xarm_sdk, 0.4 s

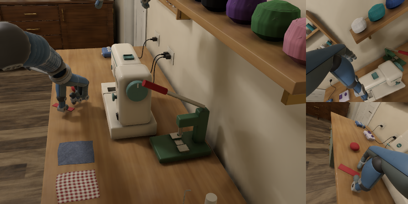R 546 391 15, -8 2 -100, 60 80 -3, 19, tips 30 43 176, 31 106 178, 11 70 120, -18 64 107. L 786 339 491, 0 0 -100, -100 0 0, 154, tips 26 17 196, 37 -167 198, 7 -168 200, -22 -169 194. Camera 606 -824 739, 23 83 -51, 97 -24 4
right.set_servo_cartesian([545.7, 391.0, 14.7, -178.2, -4.1, 142.9])
right.set_gripper_position(105)
right.move_thumb(29.7, 43.2, 175.9)
right.move_index(31.0, 106.2, 178.0)
right.move_middle(10.7, 70.0, 119.7)
right.move_ring(-18.3, 64.2, 106.7)
left.set_servo_cartesian([785.6, 339.3, 490.6, 180.0, -0.1, -90.0])
left.set_gripper_position(850)
left.move_thumb(26.4, 17.3, 196.4)
left.move_index(37.1, -167.1, 198.5)
left.move_middle(7.1, -167.7, 199.5)
left.move_ring(-22.1, -168.6, 193.7)

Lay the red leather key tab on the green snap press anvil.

right.set_servo_cartesian([544.3, 390.6, -6.9, -178.7, -4.3, 142.9])
right.move_thumb(29.8, 42.8, 176.1)
right.move_index(30.8, 106.3, 178.1)
right.move_middle(10.6, 70.4, 119.9)
right.move_ring(-18.3, 64.1, 106.7)
left.set_servo_cartesian([784.9, 338.9, 491.1, 179.9, -0.1, -90.0])
